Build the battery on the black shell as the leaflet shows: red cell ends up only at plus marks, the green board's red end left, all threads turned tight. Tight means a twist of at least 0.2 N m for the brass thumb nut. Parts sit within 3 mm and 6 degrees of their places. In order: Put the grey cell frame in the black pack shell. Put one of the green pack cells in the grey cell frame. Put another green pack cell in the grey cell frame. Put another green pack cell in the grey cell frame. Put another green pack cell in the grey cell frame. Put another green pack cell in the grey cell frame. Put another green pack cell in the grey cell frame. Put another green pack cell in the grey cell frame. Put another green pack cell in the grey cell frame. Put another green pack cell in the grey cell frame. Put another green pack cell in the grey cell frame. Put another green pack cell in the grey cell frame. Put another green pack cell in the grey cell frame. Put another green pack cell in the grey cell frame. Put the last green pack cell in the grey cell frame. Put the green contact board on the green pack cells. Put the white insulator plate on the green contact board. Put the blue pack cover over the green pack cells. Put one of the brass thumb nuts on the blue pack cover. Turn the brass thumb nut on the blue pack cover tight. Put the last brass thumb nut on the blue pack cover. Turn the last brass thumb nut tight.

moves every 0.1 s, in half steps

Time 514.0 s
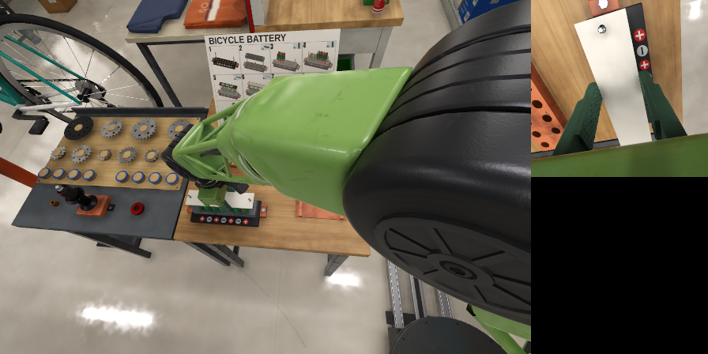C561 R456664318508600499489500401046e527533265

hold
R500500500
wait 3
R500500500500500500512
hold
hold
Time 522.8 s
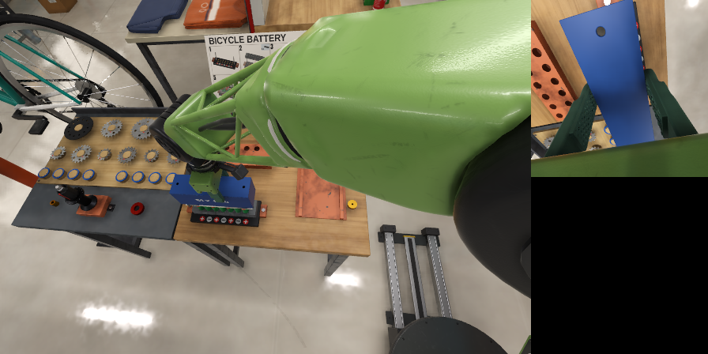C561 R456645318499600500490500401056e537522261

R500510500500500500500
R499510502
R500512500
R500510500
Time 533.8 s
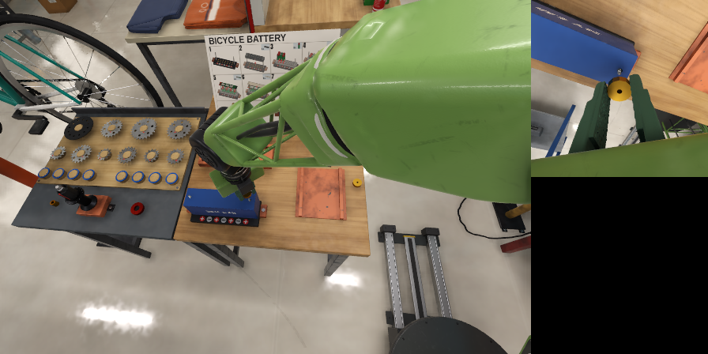C561 R470652317500600500586501551025e543518261

hold
hold
R500504500
R500510500
R500512500
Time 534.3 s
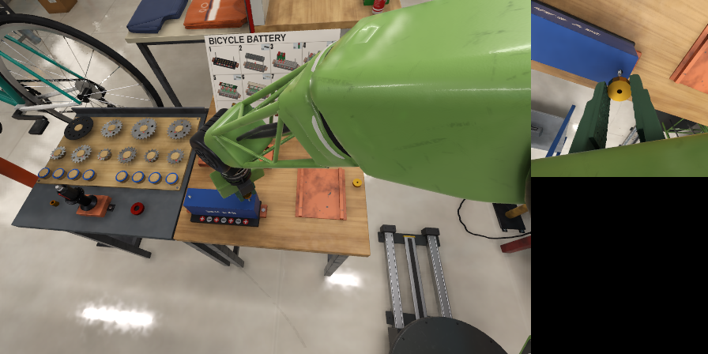C561 R470654317500600500586500551025e542519262

R500512500
R500510500
R500512500
R500512500
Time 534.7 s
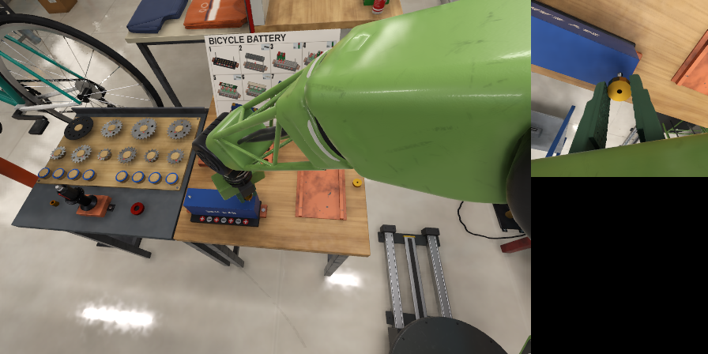C561 R470656317500600500586500551025e541520262

R498512499
R500510500
R500510500
R500512500
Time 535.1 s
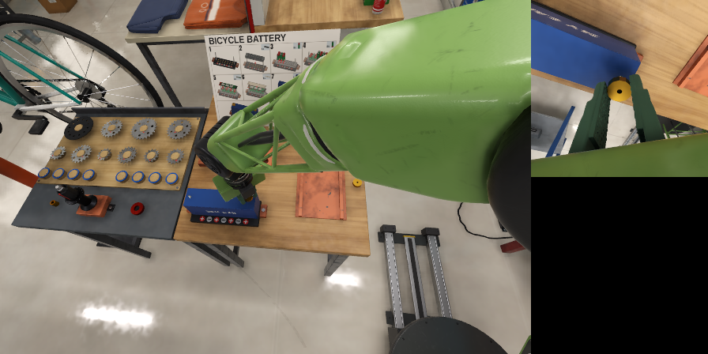C561 R470658317500600500586500551025e540521263

R500512500
R500510500
R500510500
R500512500
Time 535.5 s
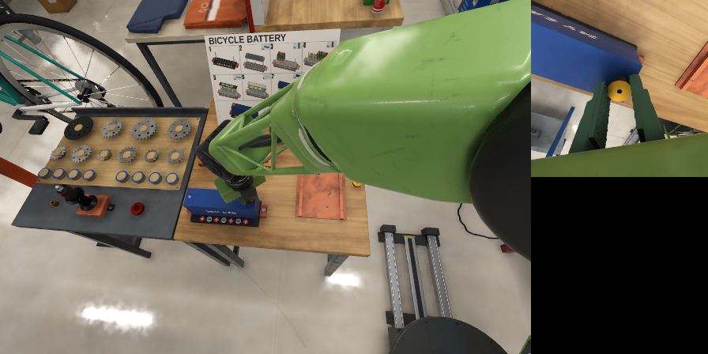C561 R470661317500600500586500551025e539522264

R500510500
R498504499500498500490
R500500500500500500500
hold
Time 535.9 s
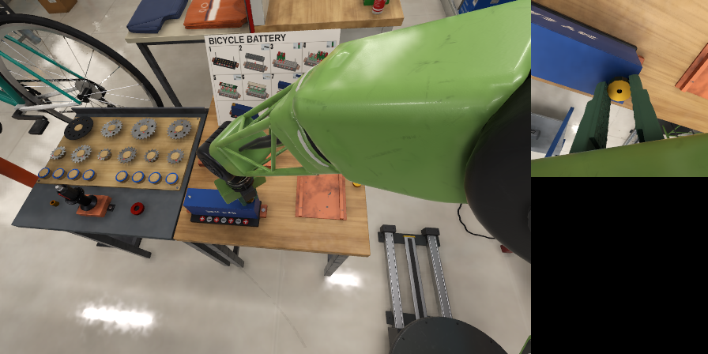C561 R470662317500600500586500551024e539522264

hold
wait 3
R498500499500532500500
R498500499500566500500
R498500499500580500500
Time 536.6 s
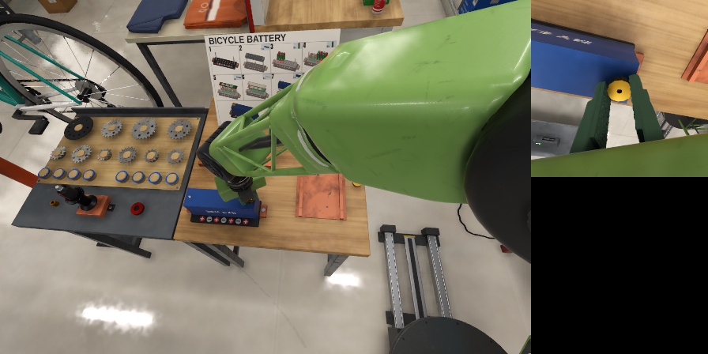C561 R470662317500600500596500529024e539522264

R500500500500582500500
R500500500500582500500
R500500500500580500500
R498500499500580500500
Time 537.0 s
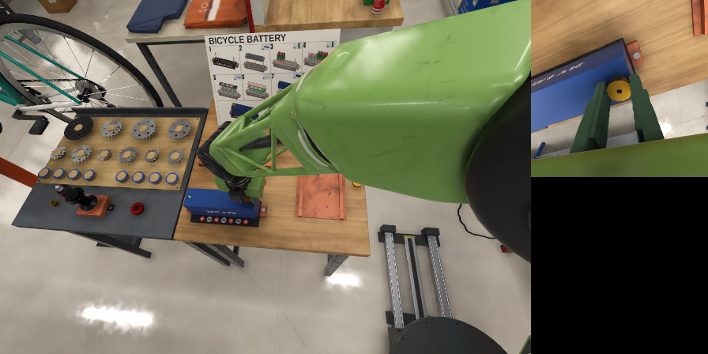C561 R470662317500600500597500476024e539522264

R498500499500580500500
R500500500500580500500
R500500500500582500500
R500500500500582500500
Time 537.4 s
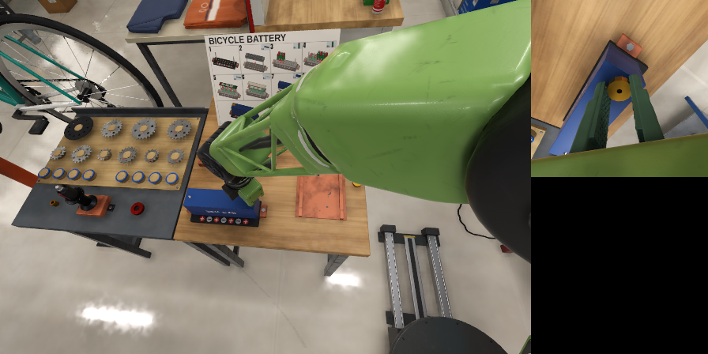C561 R470662317500600500567500426024e539522264

R498500499500580500500
R498500499500580500500
R500500500500580500500
R500500500500580500500
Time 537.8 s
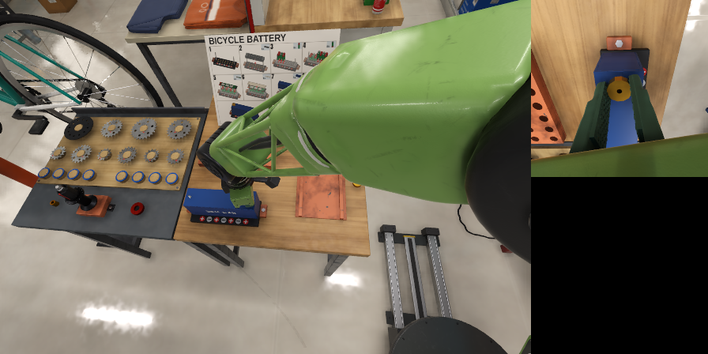C561 R470662317500600500505500400024e539522264

R500500500500580500500
R498500499500580500500
R498500499500582500500
R500500500500582500500
